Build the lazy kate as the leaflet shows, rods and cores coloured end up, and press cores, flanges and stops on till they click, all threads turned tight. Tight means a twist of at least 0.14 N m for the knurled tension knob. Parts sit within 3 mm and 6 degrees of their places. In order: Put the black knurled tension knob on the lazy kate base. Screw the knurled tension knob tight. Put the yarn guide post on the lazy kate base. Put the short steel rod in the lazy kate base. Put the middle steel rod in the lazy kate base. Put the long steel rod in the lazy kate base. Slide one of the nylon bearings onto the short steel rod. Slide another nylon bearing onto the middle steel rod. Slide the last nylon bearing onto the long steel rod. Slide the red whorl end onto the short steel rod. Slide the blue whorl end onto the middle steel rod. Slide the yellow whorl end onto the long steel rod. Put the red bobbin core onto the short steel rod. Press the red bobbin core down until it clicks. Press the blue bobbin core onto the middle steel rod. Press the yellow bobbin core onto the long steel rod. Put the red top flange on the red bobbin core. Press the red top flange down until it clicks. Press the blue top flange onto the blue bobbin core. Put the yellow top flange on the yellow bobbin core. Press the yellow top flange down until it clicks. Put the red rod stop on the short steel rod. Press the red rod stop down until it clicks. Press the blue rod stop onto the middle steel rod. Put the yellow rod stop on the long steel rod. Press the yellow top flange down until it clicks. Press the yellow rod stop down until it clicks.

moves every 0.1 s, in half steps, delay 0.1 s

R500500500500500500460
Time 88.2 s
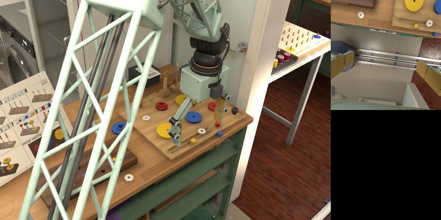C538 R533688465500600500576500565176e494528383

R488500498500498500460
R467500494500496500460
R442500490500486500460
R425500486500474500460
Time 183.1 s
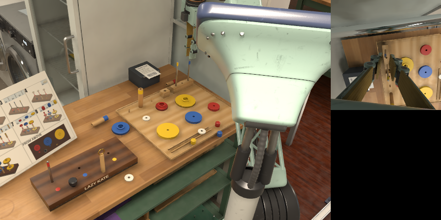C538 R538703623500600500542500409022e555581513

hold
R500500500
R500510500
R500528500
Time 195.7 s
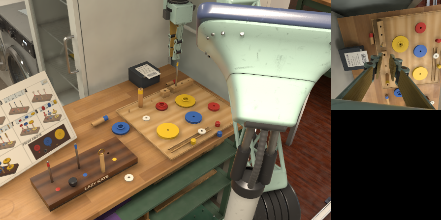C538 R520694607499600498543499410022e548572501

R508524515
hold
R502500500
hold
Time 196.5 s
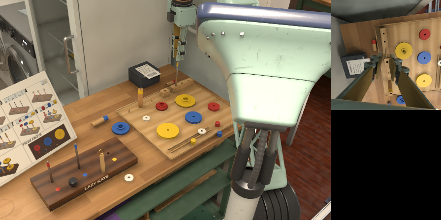C538 R522700610500600500543500410022e548573504

R498572502
R500588500
R500592500
R500584500502500500500
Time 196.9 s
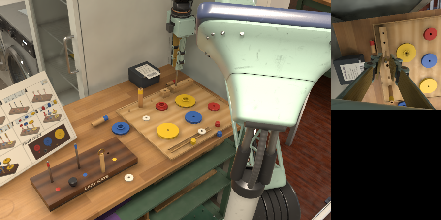C538 R522715610500600499543499409022e547579509

R500576500
R500552500
R500536500
R500516500
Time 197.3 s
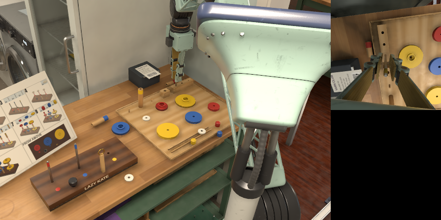C538 R522729610500600499543499410022e546583513

hold
hold
R500498500500500500478
hold
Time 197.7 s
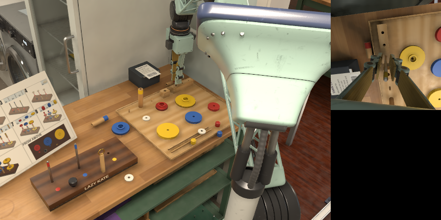C538 R522730610500600500543500409022e546583513

hold
hold
hold
hold
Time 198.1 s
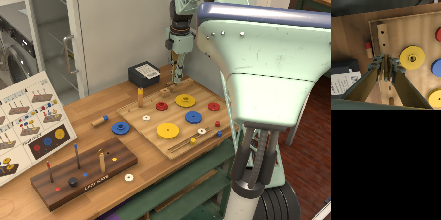C538 R522730610500600500543500410006e546583513

hold
hold
R500482500
R500462500
R497446496
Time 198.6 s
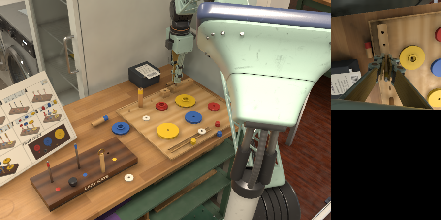C538 R522728610500600500543500410006e546582512

R494448489
R478460463
R462472435
R449488415
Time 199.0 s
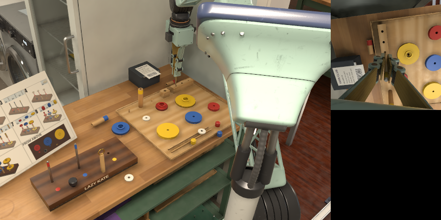C538 R520719606500600500542500409006e545575504

R446494405
R443498401
R443498401
R445498401
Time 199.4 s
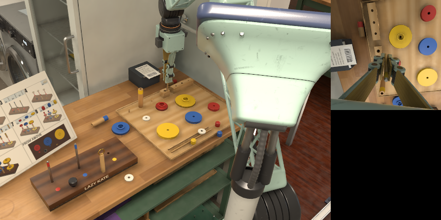C538 R508718586501600502542501409006e540566491

R445500401
R443500401
R443500403
R443500401
